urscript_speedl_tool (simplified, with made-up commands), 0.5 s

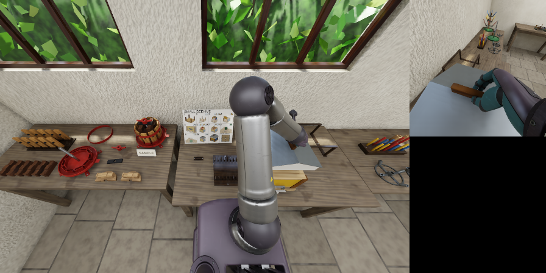R 475 606 463, -1 87 50, 100 2 -1, 12, tips 14 34 124, 23 61 125, 6 61 125, -10 43 56, -22 42 51. Base. Head 0 52. Camera 1761, 0 79 61, 100 0 0

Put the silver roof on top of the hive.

speedl(in_tool([-0.033, 0.003, -0.013, 0.00, 0.00, 0.00]), a=5)
rq_move(254)
set_thumb([0.000, 0.000, 0.000])
set_index([0.000, 0.000, 0.000])
set_middle([0.000, 0.000, 0.000])
set_ring([0.000, 0.000, 0.000])
set_little([0.000, 0.000, 0.000])
set_base([0.000, 0.000, 0.000])
set_head([0.00, 0.00])
